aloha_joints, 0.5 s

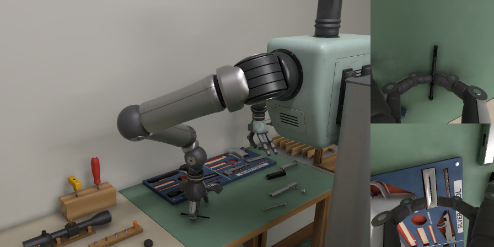R joints 82 42 -112 74 -65 4 -50, 561 -344 68, -6 2 -100, -99 12 6, 16, tips 0 -18 129, 23 98 133, 0 16 131, -23 101 131. L joints 63 41 -104 108 -65 -29 101, 379 185 0, 0 0 -100, -62 78 0, 0, tips 0 10 129, 23 -103 129, 0 -7 130, -23 -102 129. Torso joints 890. Base. Camera -517 913 739, 75 -58 -32, -61 -79 0
[1.105, 0.719, -1.814, 1.888, -1.131, -0.506, 1.768, 0.00, 0.000, 0.010, 0.129, 0.023, -0.103, 0.129, 0.000, -0.007, 0.130, -0.023, -0.102, 0.129, 1.440, 0.740, -1.950, 1.284, -1.131, 0.076, -0.881, 0.13, 0.000, -0.018, 0.129, 0.023, 0.098, 0.133, 0.000, 0.016, 0.131, -0.023, 0.101, 0.131, 0.890, 0.000, 0.000, 0.000]

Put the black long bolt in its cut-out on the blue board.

[1.117, 0.724, -1.805, 1.911, -1.155, -0.501, 1.791, 0.00, 0.000, 0.009, 0.127, 0.023, -0.093, 0.137, 0.000, -0.002, 0.128, -0.023, -0.092, 0.138, 1.440, 0.741, -1.949, 1.285, -1.131, 0.075, -0.881, 0.13, 0.000, -0.018, 0.129, 0.023, 0.104, 0.127, 0.000, 0.016, 0.130, -0.023, 0.103, 0.129, 0.890, 0.000, 0.000, 0.000]
